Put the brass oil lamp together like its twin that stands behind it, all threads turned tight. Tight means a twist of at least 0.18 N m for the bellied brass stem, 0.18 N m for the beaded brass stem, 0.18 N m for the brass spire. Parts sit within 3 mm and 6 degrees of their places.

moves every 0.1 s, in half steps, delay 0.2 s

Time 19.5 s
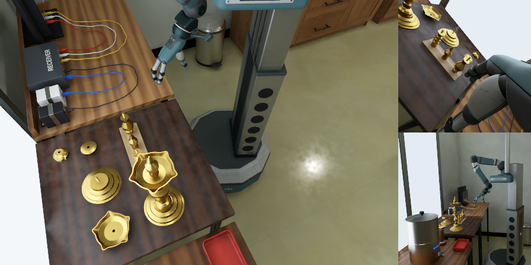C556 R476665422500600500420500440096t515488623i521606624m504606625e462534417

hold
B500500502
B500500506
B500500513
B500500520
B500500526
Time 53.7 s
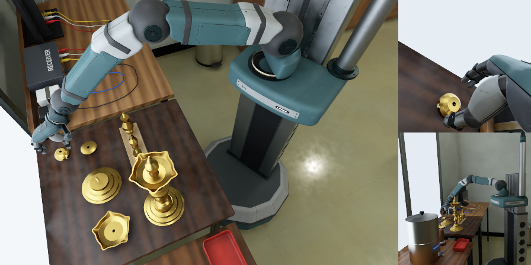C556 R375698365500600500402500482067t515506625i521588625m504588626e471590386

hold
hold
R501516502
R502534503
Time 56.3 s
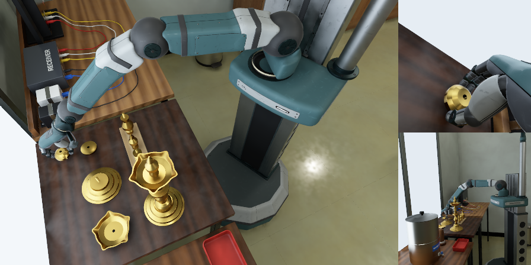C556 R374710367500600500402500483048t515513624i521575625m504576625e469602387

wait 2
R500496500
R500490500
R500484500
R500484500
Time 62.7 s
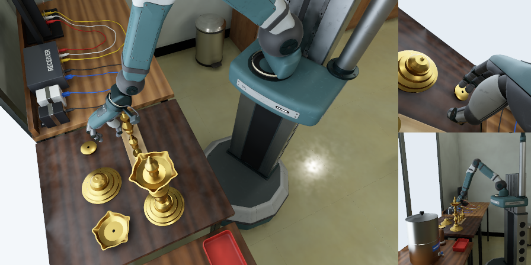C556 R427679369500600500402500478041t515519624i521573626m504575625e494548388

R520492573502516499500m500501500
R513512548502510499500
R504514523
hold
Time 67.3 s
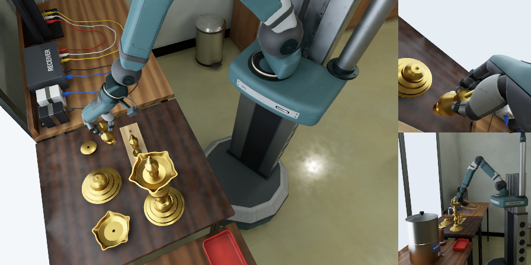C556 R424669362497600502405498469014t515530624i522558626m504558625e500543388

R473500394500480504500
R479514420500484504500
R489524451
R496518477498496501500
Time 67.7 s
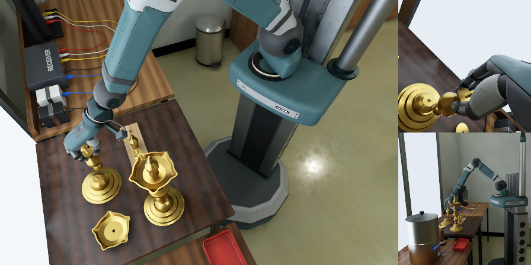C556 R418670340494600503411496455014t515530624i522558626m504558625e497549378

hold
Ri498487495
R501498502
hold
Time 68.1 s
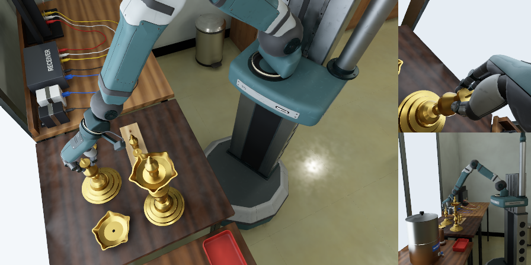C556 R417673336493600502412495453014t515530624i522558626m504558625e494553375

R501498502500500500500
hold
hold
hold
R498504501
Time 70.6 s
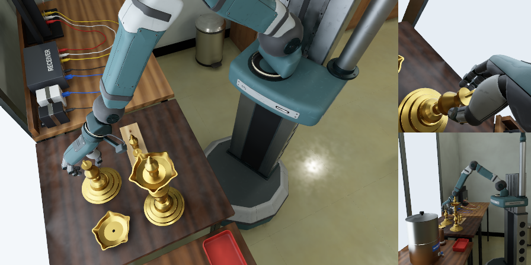C556 R417677336493600502412495453041t515519624i521575625m503575625e492556374

R502498492539450504500
R504496486555426499500
R504492486560418489500
R503490489558416481500
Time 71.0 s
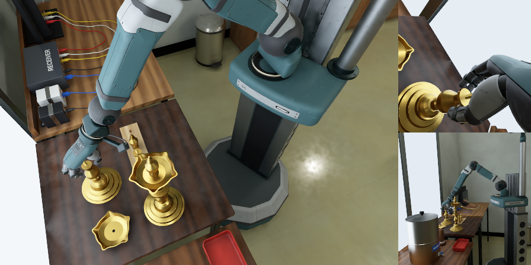C556 R417677336489598518425504434041t515519624i521574625m504575625e493556373

R502490492554414474500
R503490494550412470500
R504490495543410467500
R507490501535406469500
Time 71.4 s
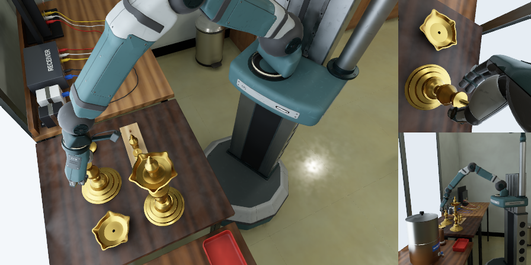C556 R417675335481586548479544413041t515519624i521574625m504575625e491560369

R509490504527402474500
R509494509515400482500
R509498511507398492500
R508498514503396496500t500502500i500499500
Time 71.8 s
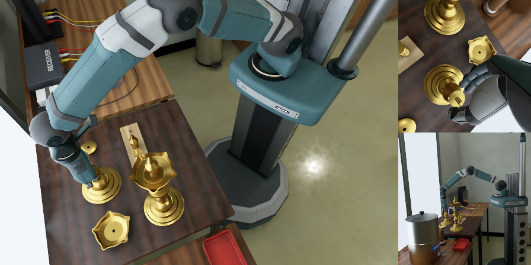C556 R418672335463580548546560435041t515519624i521574625m504575625e488568365

R506500515500396500500t500506500i500497500m500498500
R502500515500394500500t500504500i500495500m500495500
R500500516500394500500t500503500
R500500512500418500500t500503500i500496500m500495500
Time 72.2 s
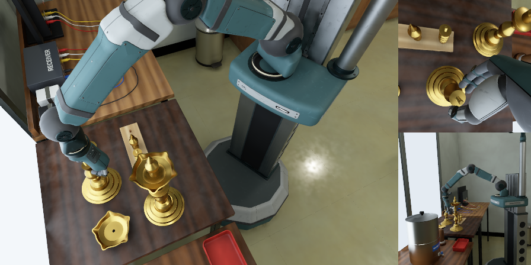C556 R418672337441580511578560485036t515523624i521572625m504574625e490564366

R501500506500460500500i500496500m500496500
R501500502500488500500t500503500i500496500m500496500
Rt500503500i500495500m500495500
Rt499504500i499500500
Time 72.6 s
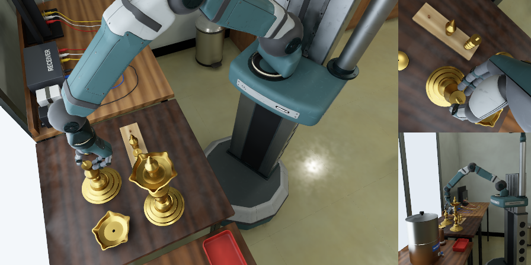C556 R418672338442580483577560522027t516526624i521567625m504567625e491560369

Rt499499500i500501500m500495500
Rt500503499i500497499m500500499
Rt501507498i500493498m500499499
hold
Rm500498499
R500500496500526500500
R500500488500570500500
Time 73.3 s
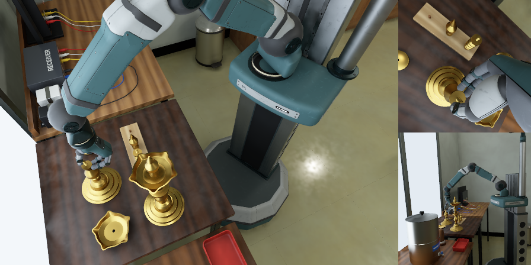C556 R418672338442580483577560523023t516528624i521565625m504565625e491560369

R499500482500604500500t500507499i499494499m500497499
R497500481500614500500
R493500483500616500500t501508498i499493498
R489500483499618503500
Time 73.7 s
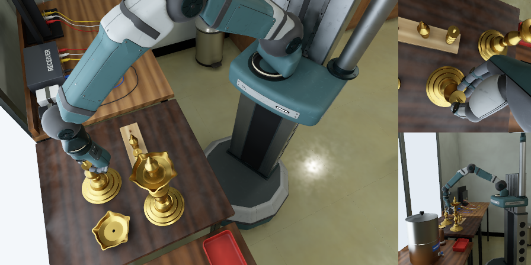C556 R418672337442580515578560480022t515528624i521566625m504565625e490563367

R486500487499618503500
R483500491500616500500t500508498
R483500494500616500500
R480500497499616503500
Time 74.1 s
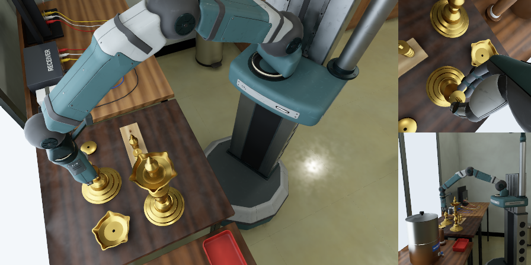C556 R418672335473580554537560429022t516528624i521565625m504564624e487570364

R480500502499616503500
R482500505500618500500
R483500507500616500500
R485500510500616500500
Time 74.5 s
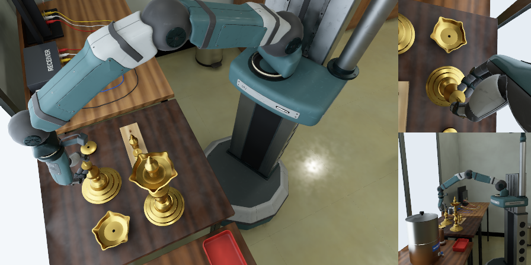C556 R416672335522580556471560426022t516528624i521565625m504564624e483578365

R487500514500618500500
R491500517500616500500
R496500518500616500500
R499500519500616500500
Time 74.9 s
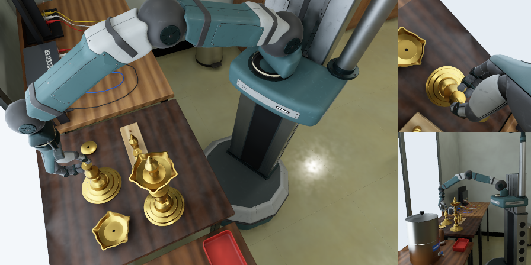C556 R415672336557580521425560473022t515527624i521564625m504564624e480579369

R503500519500618500500
R507500517500618500500t501508498i500496499m500499500
R510500515501616497500t501507499i500497500
R513500511501616497500
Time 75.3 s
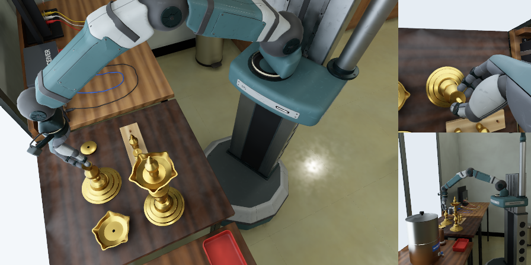C556 R415672338552580471430560538022t515527624i521564625m504564624e482572373

R516500507500616500500m500499500
R519500505500616500500
R519500501501616497500
R517502497501618497500
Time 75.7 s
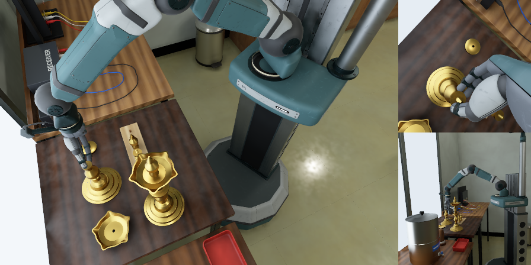C556 R416672339513580441481560578022t514528624i521565625m504564625e485564375

R517502493500618500500
R515502490500616500500t502508498i499495498
R510500490500592500500t501504499i500498499m500499500
R505500493500550500500t499500500i500500501m500500501
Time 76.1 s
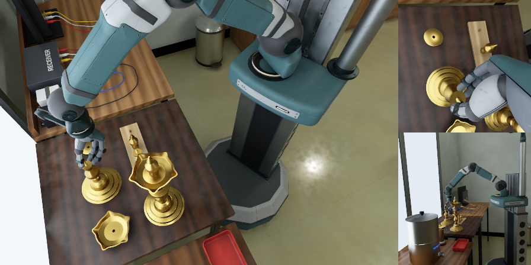C556 R418672339465580451546560565022t515528624i522565625m504564625e489560373

Rt500498500i500502500m500502500
R499502498500502500500t500496500i500504500m500504500
Rt500495500i500505500m500505500
R500500500t500497500m500504500
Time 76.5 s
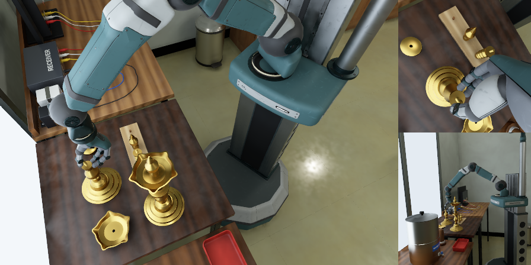C556 R418672338451580465565560547025t515526624i522567625m504566625e491559371

hold
R497498504500474500500m500501500
R490500508500430500500m500501500
R485500510500396500500
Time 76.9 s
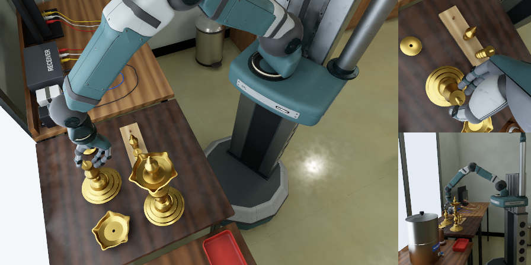C556 R418673338452580464564560548033t515523624i522571626m504570625e491560371

R484500509500384500500i499500500
R484500504500384500500
R484500500500384500500
R484500495500382500500
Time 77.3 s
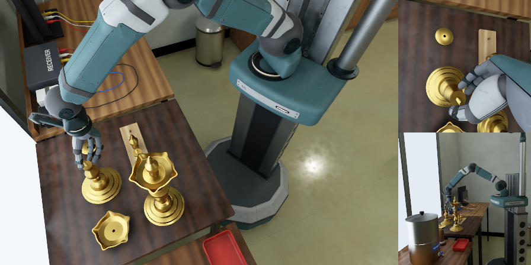C556 R417672339488580441516560578034t514522624i521571626m504571625e488561374

R484500493500382500500
R487500489500384500500
R489500488498384501500
R492500486498382501500
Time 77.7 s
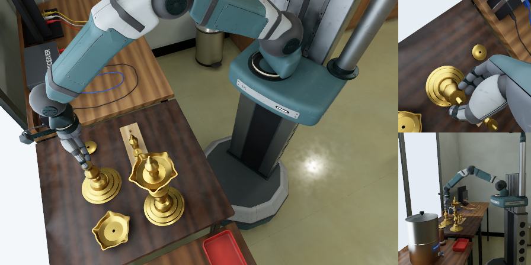C556 R415673338537580453452560564034t514522624i521571626m504571625e484566375

R496500484498382501500
R499500482500384500500
R504500482500384500500
R506500483500382500500
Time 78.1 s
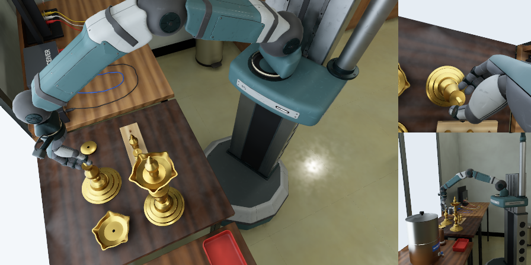C556 R415672337560580496420560505034t514522624i521571626m504571625e481574372

R510500485500382500500
R512500489500384500500
R516500491500384500500
R517500493500384500500
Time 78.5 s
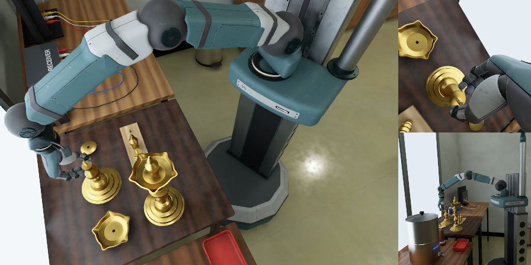C556 R415673335543580543444560444034t514522624i521571626m504571625e481579368

R517498497500384500500
R517500502500384500500
R516500505500382500500
R516500507500382500500
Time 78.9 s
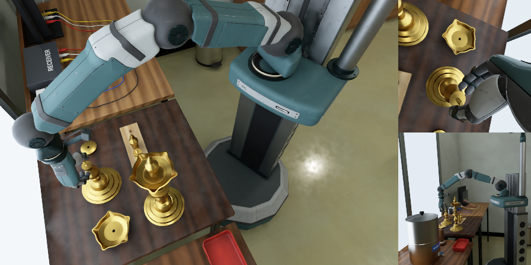C556 R417673335497580560505560420034t514522624i521571626m504571625e484576365

R513498511500384500500
R510498515502384499500
R507500517502382499500
R504500516500384500500t501503500i500497500m500499500
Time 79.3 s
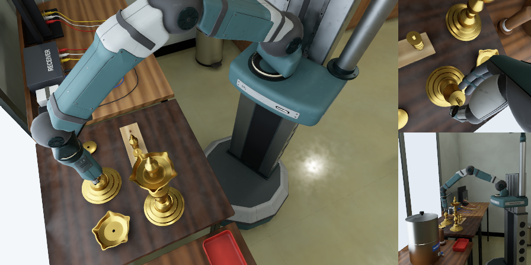C556 R418672336452580537563560451034t514522624i521571626m504571625e488568365

R501500518500384500500t501507499i500494499m500498500
R501500513500408500500t500505500i500494500m500495500
R498500505500454500500t500504500i500495500m500495500
Rt500498500i500501500m500495500
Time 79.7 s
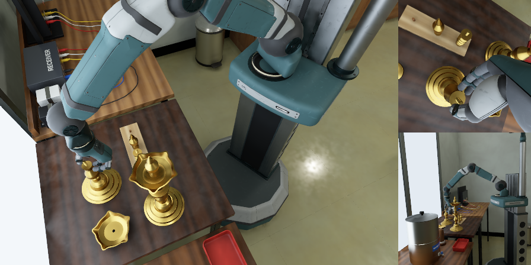C556 R419672338440580490579560514027t515526624i521567625m504570625e491561368

Rm500495500
R500500500500500500500m500495500
Rt500501500i500499500m500500499
Rt500505499i500496499m500500499
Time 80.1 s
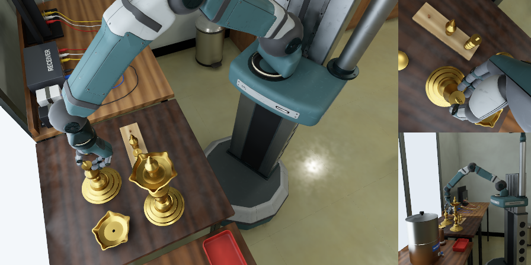C556 R419673338442580483577560522026t515525624i521567625m504563626e491560369

hold
R500500496500526500500t500505499i500496499m500498500
R500500488500570500500t500505499
R500500484500602500500t501506499i500496499m500497499
R497500481500614500500
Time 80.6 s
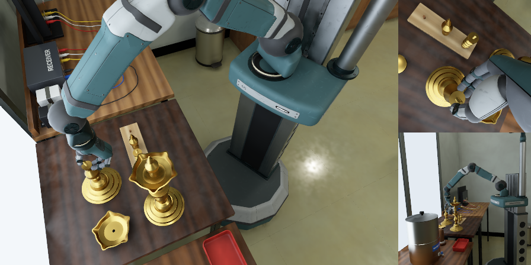C556 R419672337441580491579560512023t515527624i521565625m504564625e491560369

R493500483500616500500
R490500485500618500500t501506499i499495499
R486500487500618500500
R485500490501616502500
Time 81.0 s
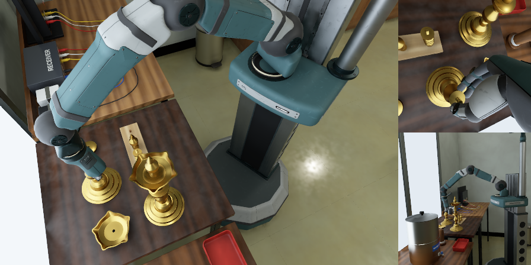C556 R418672336453580538563560451022t515527624i521565625m504563625e489566365

R484500495499616503500t501507499
R483500498499616503500
R483500503500618500500t501508498i500495499
R482500505500616500500m501497499
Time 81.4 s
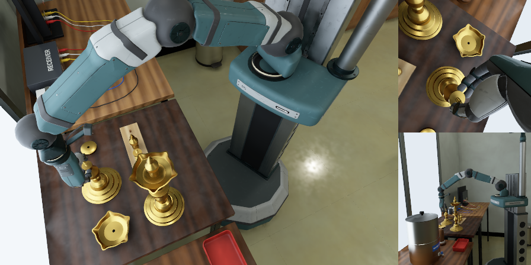C556 R417672335497580560504560420022t515527624i521565625m504563625e485574364

R484502509500616500500t502509498i500494499
R488500511500616500500
R490500515500616500500t502507499i499496499
R494500517500618500500t502508498i499495498
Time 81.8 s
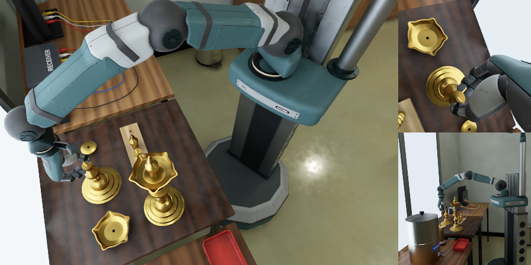C556 R415673335543580542443561444022t515527624i521564625m504563625e481580367

R498500517500618500500t502509498
R501500518500616500500t502508498
R505500518500616500500
R509500516500616500500t502509498
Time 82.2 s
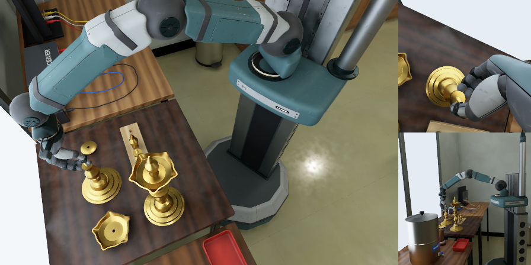C556 R415673337560580496420560506022t515527624i521565625m505563625e480576371

R512500514500616500500t501505499i500497500m500498500
R515500510501618497500t501506498i500496499m500497499
R516500507501616497500t501507498i500495499
R516502505500616500500t501506499
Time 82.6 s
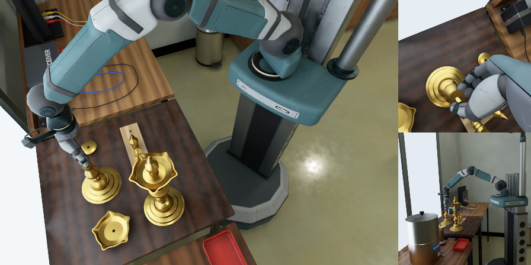C556 R415673339536580452451560563022t515527624i521565625m505564625e483567375

R519500501500616500500t502508499
R519500497499616498500t502507499i499496499
R517500493501616497500m500498500
R515500490499618498500
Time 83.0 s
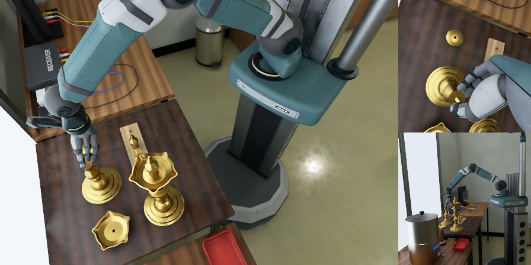C556 R417673339488580441515560578022t516527624i521565625m504563625e488561375

R510500490500594500500t501504499i500498499m500499499
R505500493500550500500t499500500i501500500m500500499
Rt500498500i500502500m500502500
R500500500500502500500t500496500i500504500m500505500
